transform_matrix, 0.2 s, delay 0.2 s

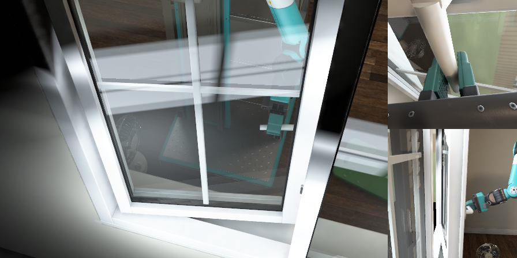R 673 307 1113, 94 4 -34, 34 4 94, 17. Camera 1586 434 2474, -52 -21 -83, -30 95 -5
matrix: -0.049 0.341 0.939 0.673 0.998 0.045 0.036 0.307 -0.030 0.939 -0.342 1.113; gripper: 0.017

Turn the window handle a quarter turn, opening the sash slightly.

matrix: -0.049 0.330 0.943 0.675 0.997 0.078 0.024 0.304 -0.066 0.941 -0.333 1.117; gripper: 0.034
